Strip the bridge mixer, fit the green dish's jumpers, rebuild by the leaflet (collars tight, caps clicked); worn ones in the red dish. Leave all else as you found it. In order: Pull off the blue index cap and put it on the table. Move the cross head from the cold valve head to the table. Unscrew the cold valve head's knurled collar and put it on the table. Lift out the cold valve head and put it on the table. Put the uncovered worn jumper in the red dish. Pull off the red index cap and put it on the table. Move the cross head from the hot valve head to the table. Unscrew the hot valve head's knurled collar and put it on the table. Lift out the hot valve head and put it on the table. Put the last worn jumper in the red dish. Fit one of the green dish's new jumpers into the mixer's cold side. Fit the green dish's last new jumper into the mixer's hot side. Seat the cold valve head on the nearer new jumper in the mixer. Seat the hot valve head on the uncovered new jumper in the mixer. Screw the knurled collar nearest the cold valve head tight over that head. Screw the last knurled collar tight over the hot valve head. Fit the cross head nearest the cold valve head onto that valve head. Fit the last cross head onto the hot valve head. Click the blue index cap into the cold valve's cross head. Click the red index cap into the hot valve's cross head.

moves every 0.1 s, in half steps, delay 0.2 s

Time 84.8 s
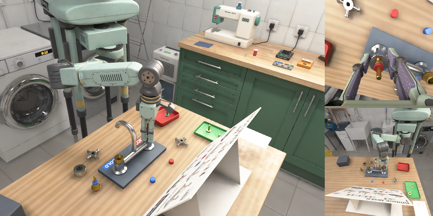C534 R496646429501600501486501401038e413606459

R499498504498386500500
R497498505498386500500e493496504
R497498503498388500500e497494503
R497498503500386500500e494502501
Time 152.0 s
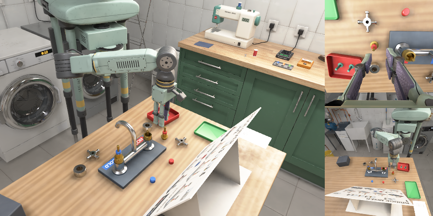C534 R509642446500600499441499419032e421598460

hold
hold
R500514500
R500532500
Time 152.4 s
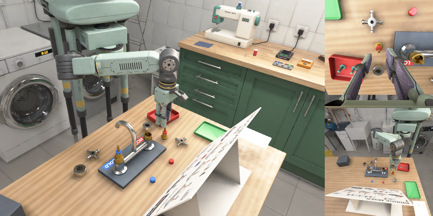C534 R510644448500600500441500419032e422598459

R500546500
R500552500
R500550500
R500538498
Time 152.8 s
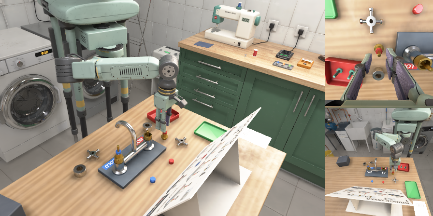C534 R510651448500600500441500419032e421601458

R500526500
R500514500
R500506500
hold
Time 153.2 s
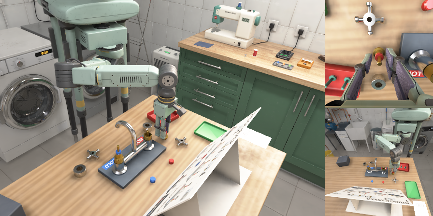C534 R510659448500600500441500419032e420605457

hold
R500500500500500500468
hold
hold
hold
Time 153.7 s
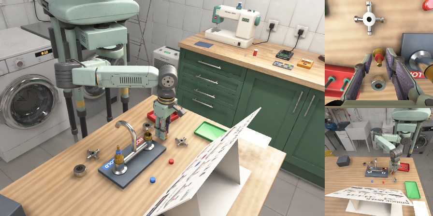C534 R510659448500600500441500419032e420605457

hold
hold
hold
hold
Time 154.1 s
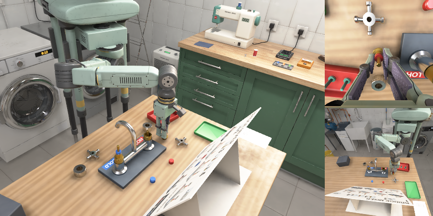C534 R510659448500600500441500419018e420605457

hold
hold
R498482499
R492464494
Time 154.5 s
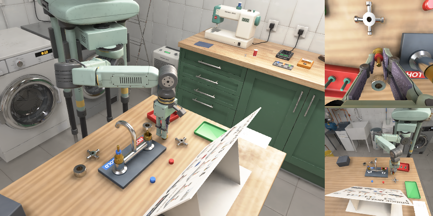C534 R510659448500600500441500419017e420605457

R478440479
R466424463
R457414453
R453418452
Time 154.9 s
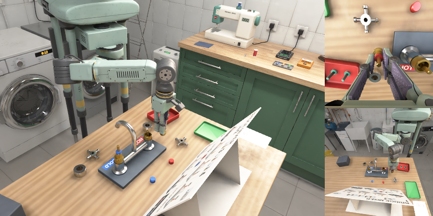C534 R507650444500600500441500419017e419602458

R456436456
R458454457
R469476467
R480492478
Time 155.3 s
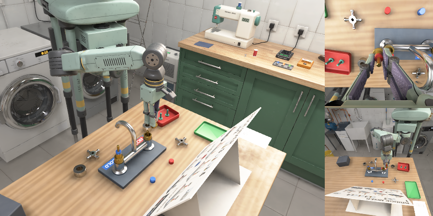C534 R497634434501600500441501419017e415597462

R489500490
hold
R500500500
hold
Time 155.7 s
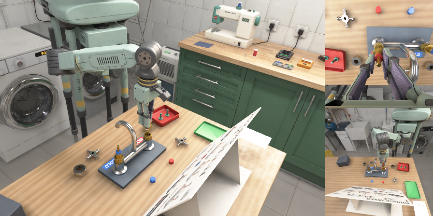C534 R493632430500600500441500419017e413596463

hold
R500502500
R500504500
R500506500
R500508500
R500510500
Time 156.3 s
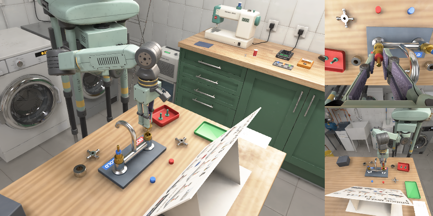C534 R494633430500600500441500419017e413596463

R500512500
R500512500
R500510500
R500510500
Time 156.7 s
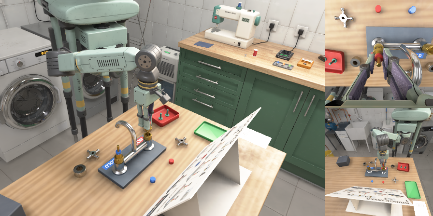C534 R494635430500600500441500419017e412597463

R500510500
R500512500
R500512500
R500510500
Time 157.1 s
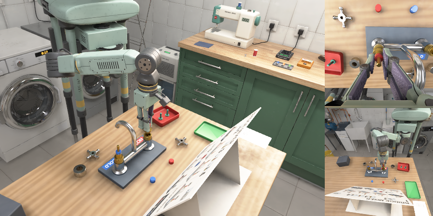C534 R494638430500600500441500419017e412599462

R500510500
R500510500
R500510500
R500510500
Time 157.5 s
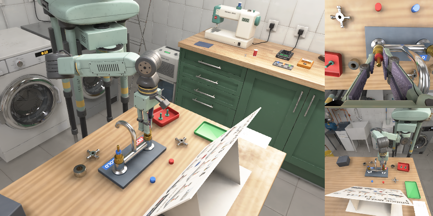C534 R494640430500600500441500419017e411600462

R500510500
R500508500
R500506500500500500512
hold
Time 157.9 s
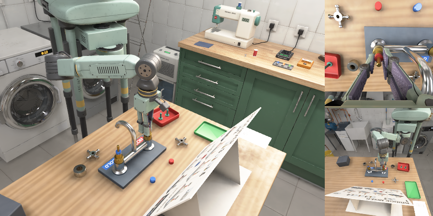C534 R494642430500600500441500419017e411601462

hold
hold
hold
hold
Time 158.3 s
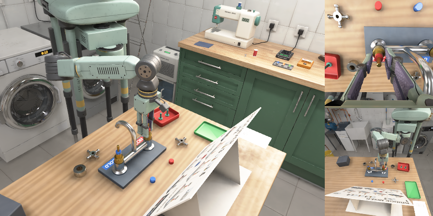C534 R494643430500600500441500419029e411601462

R500484500
R500466500
R500440500500498500500
R497420497500494500523
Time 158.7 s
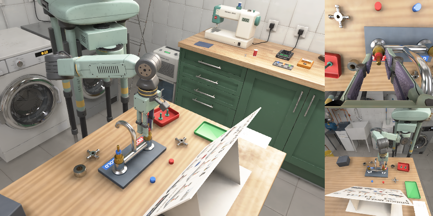C534 R494639430500600500441500419029e411599462

R483416490500486502500
R464428480500476502500
R442454465500468500500
R426478453500464500500
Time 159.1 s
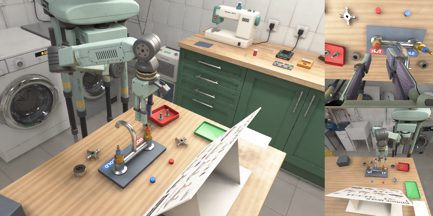C534 R490622428500600500450500413042e413593464

R416494447500460502500
R414502448500458502500e466512511
R417510449500456500500e465504515
R422520452499454502500
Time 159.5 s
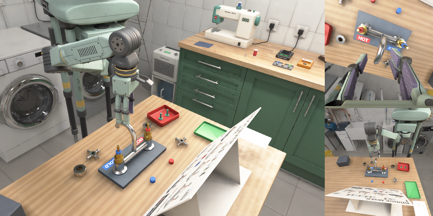C534 R475620419500600500473500404052e408595465

R431544458499454502500
R441566462500454500500e463524509
R441576463500454500500e462524512
R441576463499454502500
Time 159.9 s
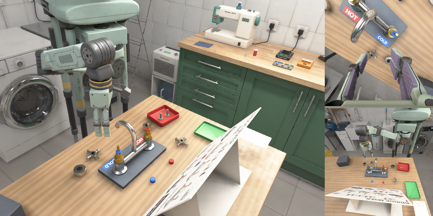C534 R459627409500600500507500400052e401599467

R444574465499456502500e472530505
R444572467500458500500e472520511
R451560471500460500500e479520507
R461550477500462500500
